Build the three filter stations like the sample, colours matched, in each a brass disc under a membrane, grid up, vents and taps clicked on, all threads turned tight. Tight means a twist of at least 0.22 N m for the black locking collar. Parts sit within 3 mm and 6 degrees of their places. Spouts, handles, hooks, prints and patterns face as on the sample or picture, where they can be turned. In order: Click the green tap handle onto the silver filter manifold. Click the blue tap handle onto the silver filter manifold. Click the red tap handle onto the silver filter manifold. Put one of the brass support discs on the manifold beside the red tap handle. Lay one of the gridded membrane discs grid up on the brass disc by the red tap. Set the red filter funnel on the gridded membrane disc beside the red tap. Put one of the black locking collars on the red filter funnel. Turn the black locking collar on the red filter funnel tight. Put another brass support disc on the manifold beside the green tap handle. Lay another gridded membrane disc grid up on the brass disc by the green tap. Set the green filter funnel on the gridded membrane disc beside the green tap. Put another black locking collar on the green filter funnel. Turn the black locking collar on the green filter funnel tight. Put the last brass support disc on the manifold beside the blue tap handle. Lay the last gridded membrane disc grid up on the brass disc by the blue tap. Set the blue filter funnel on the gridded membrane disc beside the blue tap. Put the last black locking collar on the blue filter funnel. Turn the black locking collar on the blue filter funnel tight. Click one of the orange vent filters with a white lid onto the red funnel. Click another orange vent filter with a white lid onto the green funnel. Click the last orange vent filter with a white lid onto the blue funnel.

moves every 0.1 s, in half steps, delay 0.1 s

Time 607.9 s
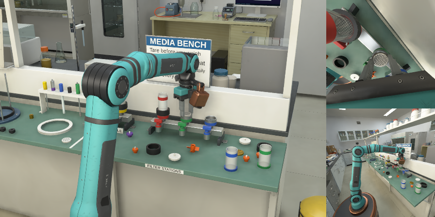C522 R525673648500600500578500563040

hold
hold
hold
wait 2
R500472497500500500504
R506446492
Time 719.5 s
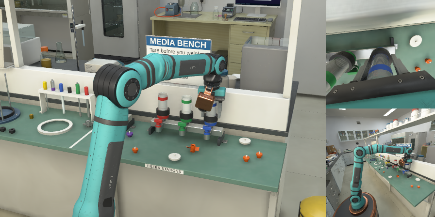C522 R551672638500600500598500480062

R497498500500362500500
R497498500500362500500
R497498500500360500500
R498496499500360500500
R497496497501360498500
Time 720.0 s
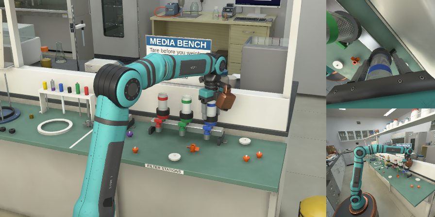C522 R551672638500600500572500569068

R497496497501362498500
R497498497501368498500
R498498499500406500500
R498498499500450500500
hold
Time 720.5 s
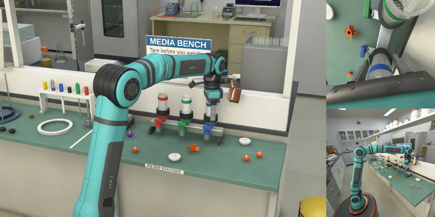C522 R551672638500600500485500599068

hold
hold
R497496500500546500460
R497498500500590500460
R497498500500626500460
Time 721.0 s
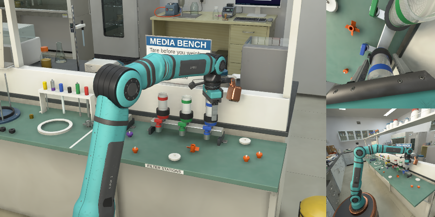C522 R551672638500600500482500598060

R498498499500638500490
R498498499500640500490
R498498499500640500490
R498498499500640500500
R498498499500640500500
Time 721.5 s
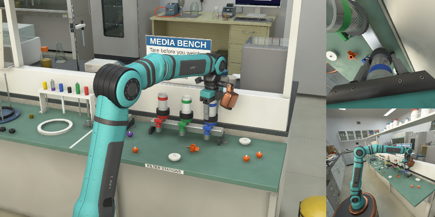C522 R551672638500600500571500571059

R498498499500640500500
R498496499500632500500
R498496499500594500500
hold
R498496499500516500500
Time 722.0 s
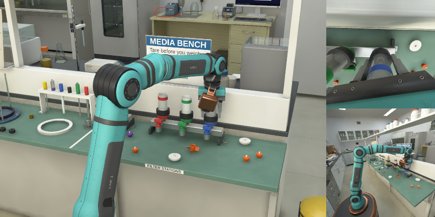C522 R551672638500600500599500483059

hold
hold
hold
R498496499500454500510
R498496499500410500500
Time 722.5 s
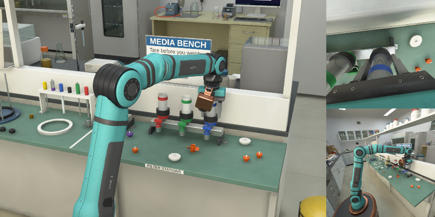C522 R551672638500600500597500476059

R498496499500372500500
R497498500500362500500
R497498500500360500500
R497498500500360500500
R498496499501362498500
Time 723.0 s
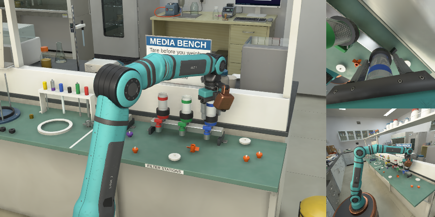C522 R551672638499600500579500562069

R497496497501362498500
R497496497501362498500
R497498497500368500500
R498498499500406500500
R498498499500448500500
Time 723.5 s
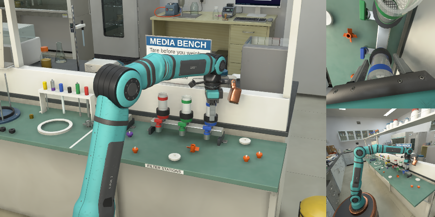C522 R551672638500600500491500600069

hold
hold
hold
hold
R497496500501546498460
R497496500501592498460
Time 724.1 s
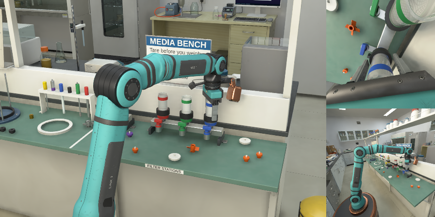C522 R551672638500600500477500597069

R497498500500628500460
R498498499500638500490
R498498499500638500490
R498496499500640500490
R497496500500640500500
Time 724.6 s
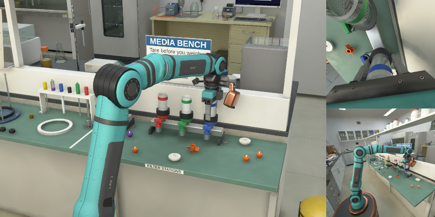C522 R551672638500600500555500584059

R497496500500640500500
R497496500500640500500
R497496500500632500500
R498496499500594500500
R498496499500550500500
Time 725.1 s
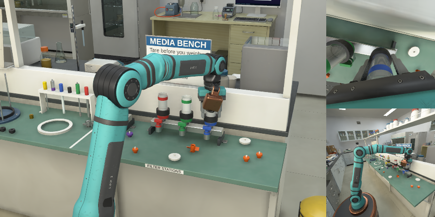C522 R551672638500600500600500498059

hold
hold
hold
R498496499500454500510
R497496500500408500509
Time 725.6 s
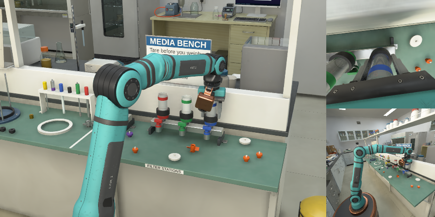C522 R551672638500600500597500476059

R497496500500372500500
R497498500500362500500
R498498499500362500500
R498498499500362500500
R498496499501362498500
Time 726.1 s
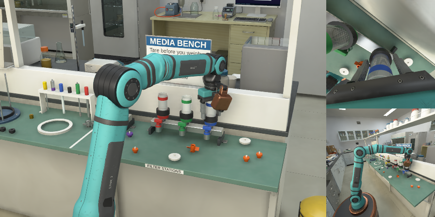C522 R551672638500600500585500553068

R498496499501360498500
R497496497501360498500
R497498497500368500500
R497498500500406500500
R497498500500450500500
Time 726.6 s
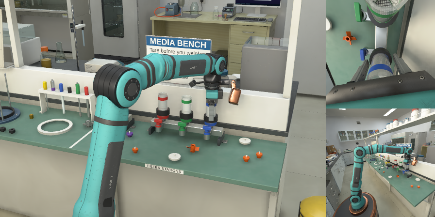C522 R551672638500600500500500600068

hold
hold
hold
R498496499500546500460
R498496499500590500460
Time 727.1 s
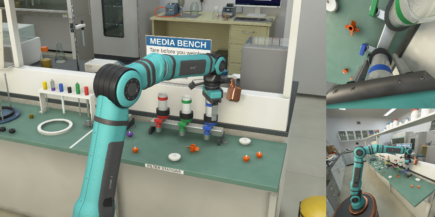C522 R551672638500600500478500598068

R498496499500626500460
R498498499500636500490
R498498499500640500490
R498498499500640500490
R498498499500640500500
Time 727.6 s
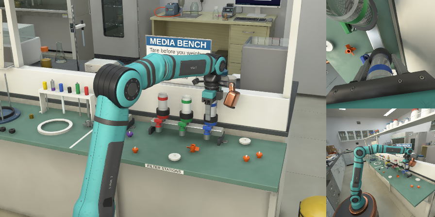C522 R551672638500600500555500584059

R498498499500640500500
R498498499500640500500
R498496499500632500500
R498496499500594500500
R498496499500550500500
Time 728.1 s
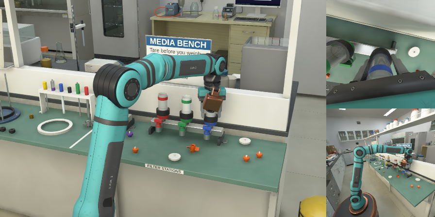C522 R551672638500600500600500498059

hold
hold
hold
R498496499500454500510
R498496499500410500509
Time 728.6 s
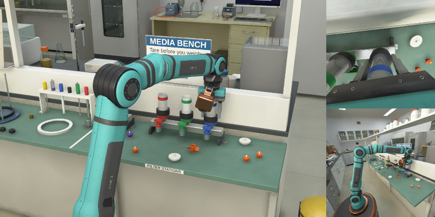C522 R551672638500600500597500476059

R498496499500374500500
R498498499500364500500
R498498499500360500500
R498498499501360498500
R497498500501360498500
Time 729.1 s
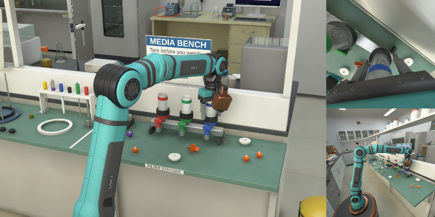C522 R551672638499600500585501553068

R496496499501360498500
R497496497501360498500
R497496497500368500500
R498498499500406500500
hold
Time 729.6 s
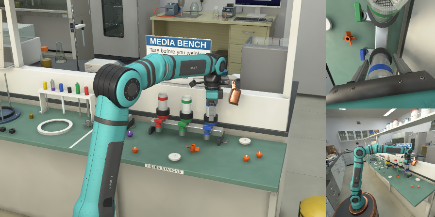C522 R551672638500600500500500600068

R498498499501484498500
hold
hold
hold
R497498500500546500460
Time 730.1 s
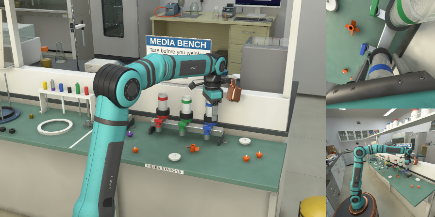C522 R551672638500600500478500597068

R497496500500592500460
R497496500500630500460
R497496497500640500490
R498496499500642500490
R498496499500642500490
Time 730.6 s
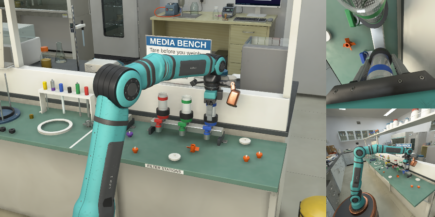C522 R551672638500600500538500593059

R498496499500644500500
R498496499500644500500
R498496499500620500500
R498496499500578500500
R498496499500542500500
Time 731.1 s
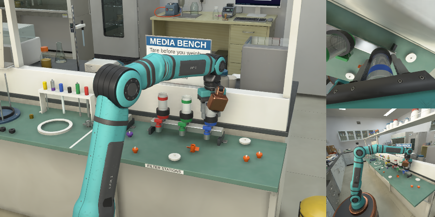C522 R551672638500600500598500521060

R498498499500522500500
R498498499500516500500
R498498499500514500500
R498498499500514500500
R498498499501514498500
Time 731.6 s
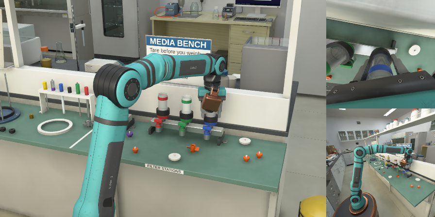C522 R551672638500600500600500502059

R500498500501514498500
R500498500500514500500
R500498500500514500500
R498498499500514500500
R498498499501514498500
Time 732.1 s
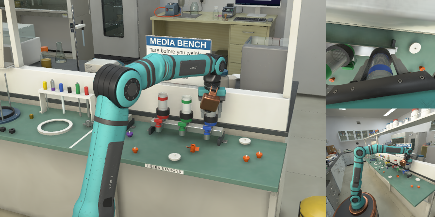C522 R551672638500600500600500496059

R498498499501512498500
R498498499500512500500
R498498499500512500500
R498498499500514500500
R500498500500512500500
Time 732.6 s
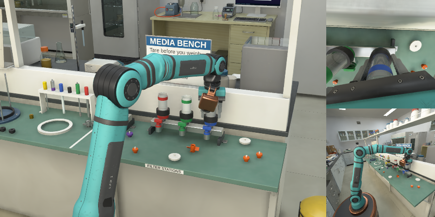C522 R551672638500600500599500489059

R498498499500512500500
R500498500500512500500
R498498499501514498500
R498498499501514498500
R498498499500514500500
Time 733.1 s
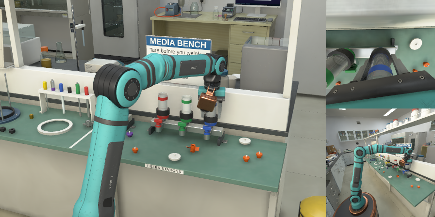C522 R551672638500600500599500484059

R498496499500514500500
hold
hold
hold
R498496499500506500511
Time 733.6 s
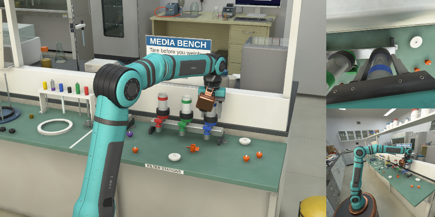C522 R551672638500600500598500479059

hold
hold
R498498499
hold
hold
R498466499
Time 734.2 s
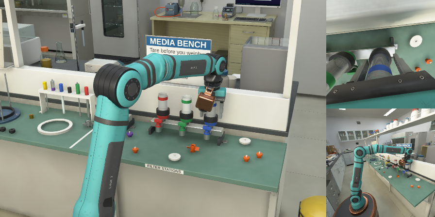C522 R551672638500600500597500476070

R498432499
R498390499
R497366497
R497354497
R501358493
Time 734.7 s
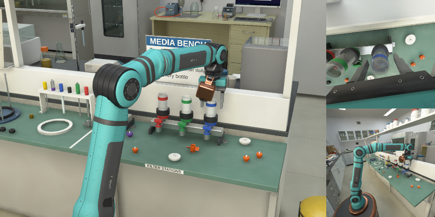C522 R551658638500600500597500476070

R512386476500504500500
R526426454500510500500
R544482424500514500500
R556526406501518498500
R564562394500520500500
